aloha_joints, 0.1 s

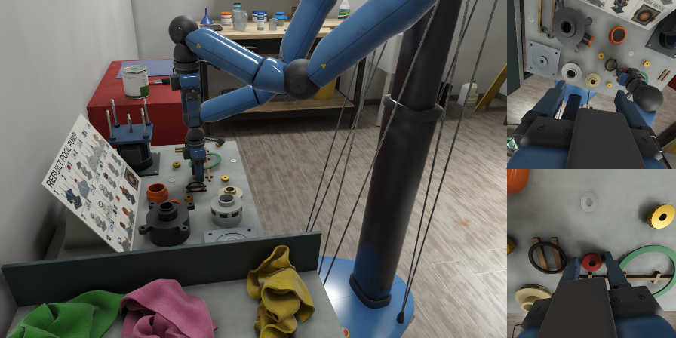R joints 9 16 56 0 -72 -11, 503 -280 12, 0 0 -100, 3 -100 0, 48. L joints -35 39 75 0 -114 35, 538 -108 316, 0 0 -100, 0 -100 0, 94. Torso joints 803. Base. Camera 683 893 724, -27 -82 -50, -95 31 1
[-0.616, 0.673, 1.308, 0.000, -1.981, 0.615, 1.00, 0.153, 0.284, 0.970, 0.001, -1.249, -0.188, 0.51, 0.803, 0.000, 0.000, 0.000]

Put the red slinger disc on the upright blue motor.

[-0.616, 0.677, 1.301, 0.000, -1.979, 0.616, 1.00, 0.152, 0.287, 0.958, -0.001, -1.240, -0.186, 0.23, 0.803, 0.000, 0.000, 0.000]
